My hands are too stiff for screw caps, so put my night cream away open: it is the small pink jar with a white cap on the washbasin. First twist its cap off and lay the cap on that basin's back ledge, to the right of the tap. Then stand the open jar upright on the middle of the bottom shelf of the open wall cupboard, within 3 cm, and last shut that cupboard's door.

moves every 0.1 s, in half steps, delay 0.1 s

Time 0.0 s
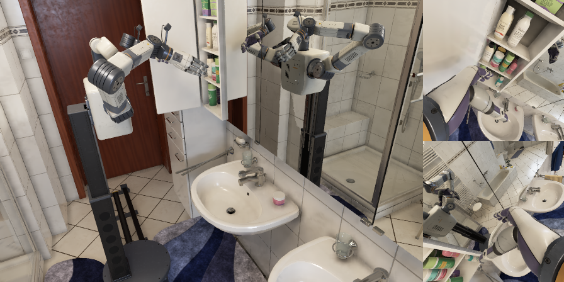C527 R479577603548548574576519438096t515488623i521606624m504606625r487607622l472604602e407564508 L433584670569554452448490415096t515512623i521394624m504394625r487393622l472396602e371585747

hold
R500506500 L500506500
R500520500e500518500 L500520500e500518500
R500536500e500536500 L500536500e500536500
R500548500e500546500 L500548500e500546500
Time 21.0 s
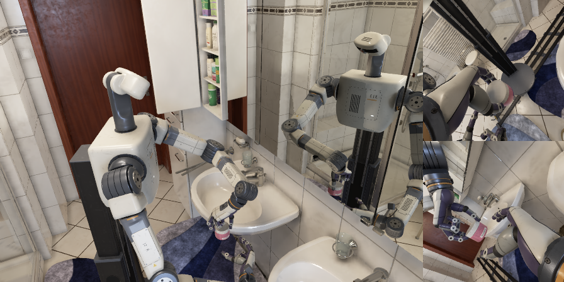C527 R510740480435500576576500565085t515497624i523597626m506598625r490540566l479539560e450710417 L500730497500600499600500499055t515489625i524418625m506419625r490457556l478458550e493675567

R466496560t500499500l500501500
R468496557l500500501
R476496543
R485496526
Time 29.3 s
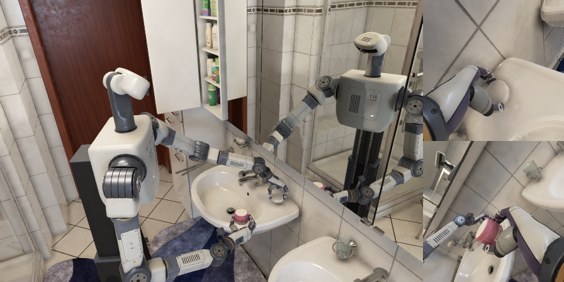C527 R523732512505500600600500495057t514511624i524583626m506583625r490543556l478542551e424717432 L578760583500600500400500500055t516490624i524419625m507420625r490457556l478458550e475687590

R508496507 L500518500
R505498504 L500510500
Rt505539490i498481497m499480495 L500506500
hold
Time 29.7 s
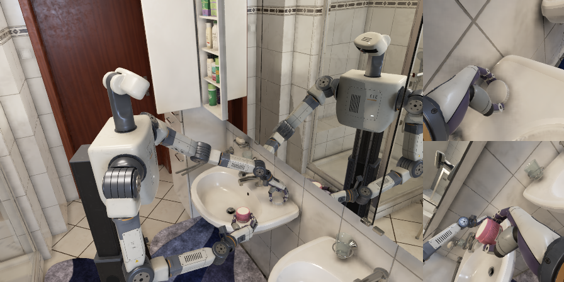C527 R525731514505500600600500495057t514511624i524583626m506583625r490543556l478542551e426717433 L578764583500600500400500500055t516490624i524419625m507420625r490457556l478458550e477687587

hold
hold
Lt501481498i499509499m500509498
Lt499500500i500501500m500501500
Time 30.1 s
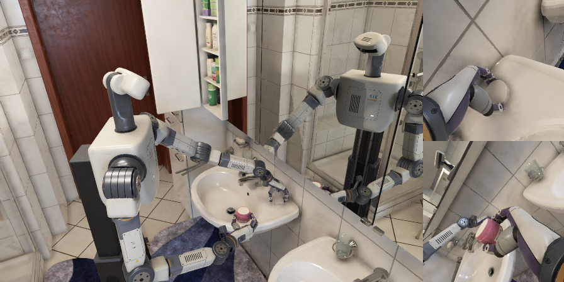C527 R525731514505500600600500495057t516511624i523583625m505582625r490543556l478542551e426717433 L579764583500600500400500500055t516490624i524419625m507420625r490457556l478458550e477687587

Lt500502500i500498500m500498500
Lt500503500i500496500m500496500
Rt502540490m500480495 Lt500509499i500489500m500490500r500501502l500501501
Lt500513499i500485500m500484500r500503503l501502505
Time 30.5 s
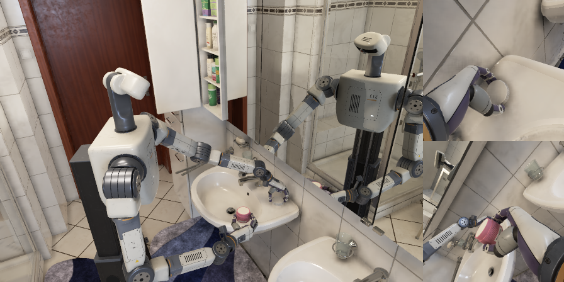C527 R525731514505500600600500495057t516511624i523583625m505582625r490543556l478542551e426717433 L579764583500600500400500500063t516494624i524415625m507416625r490457556l478458550e477687587

Lt499509500i500491500m500489500r500502506l500501504
Lt499503500r500501504l501502504
Lt499499501l500501504
Lt500498500r500500502l501501504
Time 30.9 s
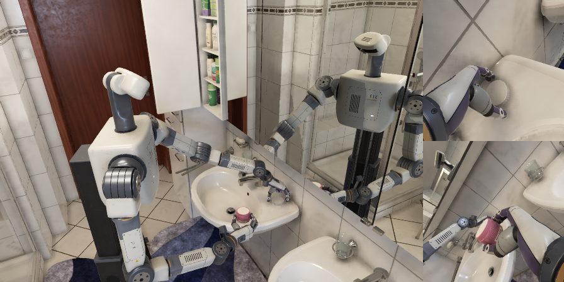C527 R525731514505500600600500495057t514511624i523583625m506583625r490543556l478542551e426717433 L579764583500600500400500500085t515504624i524404626m507404625r490460562l479461556e477687587

R502498501 L500494500l500500503
R503498503 L500484500r500500502
R508496507 L496468499498498499500r500500502
R512496508 L487450497496496499500r500500502
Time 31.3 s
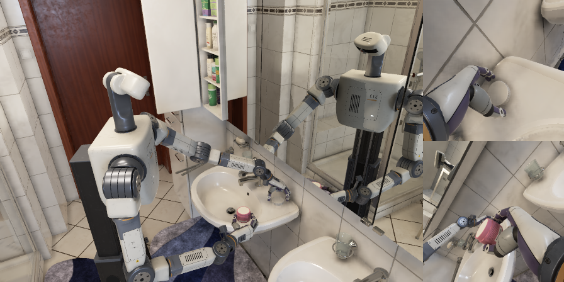C527 R526731514505500600600500495057t514511624i523583625m506583625r490543556l478542551e426717433 L579761583500600500400500500083t515502624i524404626m507404625r490460564l478461559e477687587

R515494510500498500500 L468440491490492496500r500500502
R514494512 L442434484484486491500
R515494510 L423434478480482490500e408518568
R514494512 L416434474478480489500
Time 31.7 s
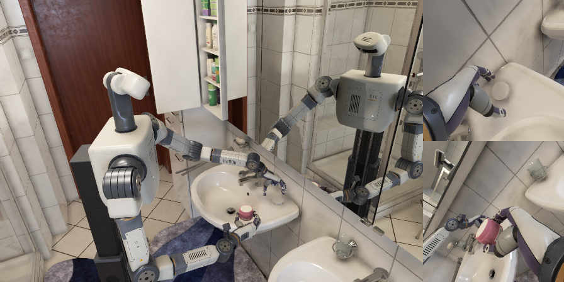C527 R529730516505500600600500495057t514511624i523583625m506583625r490543556l478542551e430717434 L570748580505600492400505492083t515502624i524404626m507404625r490460566l478461559e466690598

R515494513 L417436473475478489500
R516494512 L420440470474476488500
R518496510 L424442462469474486500
R515496510 L425444455468472485500
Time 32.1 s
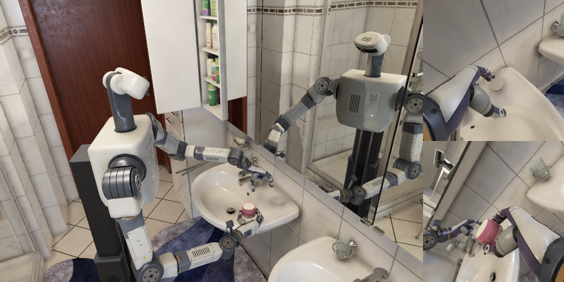C527 R532729519504500600600500496057t514511624i523583625m506583625r490543556l478542551e434717436 L553734574517596477404511474083t515502624i524404626m507404625r490460566l478461559e446694608

R515494510 L429444448465470482500
R515496510 L437448442462466480500
R516496509 L445452436459464480500
R518494510 L454460431459464480500
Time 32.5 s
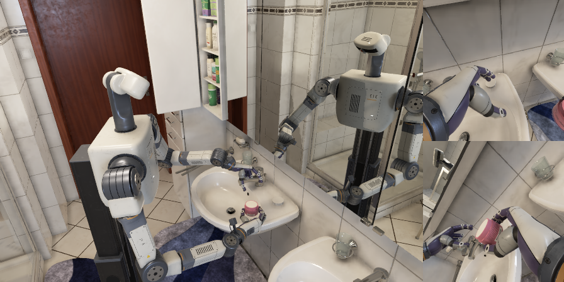C527 R536728521504500600600500496057t514511624i523583625m506583625r490543556l478542551e437716437 L539722562538583459415513449083t515502624i524404626m507404625r490460566l478461559e428701604

R516494512499500502500 L461466429459464480500
R516496512 L466470427460464478500
R516496509 L470470428460462478500e443534365
R515494510 L470472428462462480500e455518391
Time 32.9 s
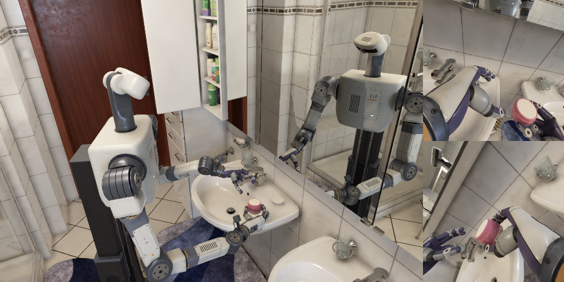C527 R539727523504501600600500496057t514511624i523583625m506583625r490543556l478542551e441716439 L532713547561562451434506425083t515502624i524404626m507404625r490460566l478461559e413714579

R513494509 L475474438468468482500e467506423
R509498508 L483482456475478486500e480502453
R506500505 L491490474485488492500e490500478
hold
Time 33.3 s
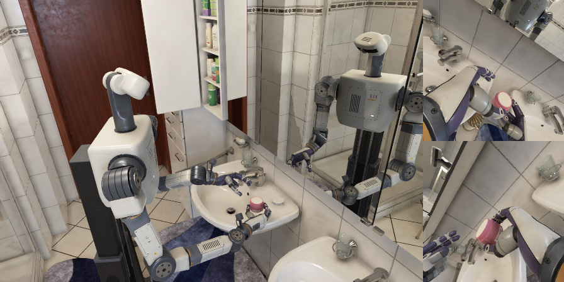C527 R542727525504500600600500496057t514511624i523583625m506583625r490543556l478542551e444715440 L528708535577543454451494413083t515502624i524404626m507404625r490460566l478461559e405716562

R500498500 L498500499498500499500
hold
L500500500
L504502498
